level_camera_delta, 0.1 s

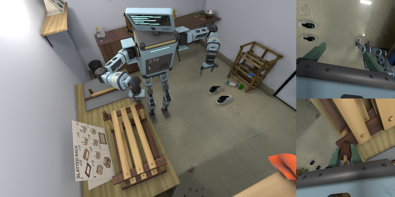R -146 822 641, 0 100 0, -100 0 3, 29. L 495 948 1069, 0 100 0, -95 0 -30, 110. Base. Camera 1084, -7 77 63, 100 9 0

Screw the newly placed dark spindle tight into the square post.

R500500500500557499494 B500500500
